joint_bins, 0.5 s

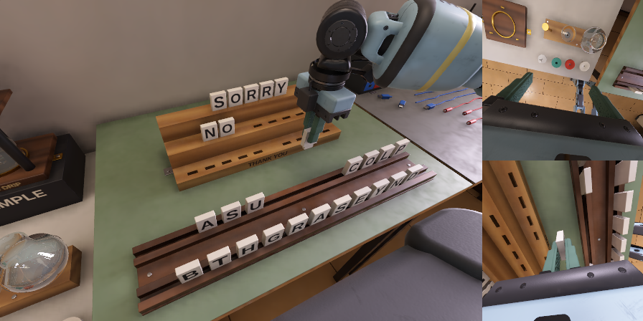R joints 128 62 -90 108 97 -96 -43, 481 -330 978, 0 1 -100, -100 1 0, 11. L joints 13 119 35 111 122 -95 35, 403 381 1117, 0 0 -100, 0 -100 0, 110. Torso joints 387. Base. Head -24 46. Camera 195 -33 1291, 63 -28 -72, -41 -91 0

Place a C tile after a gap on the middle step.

130 61 127 41 127 126 107 0 129 128 129 128 129 127 128 255 127 128 128 128 128 128
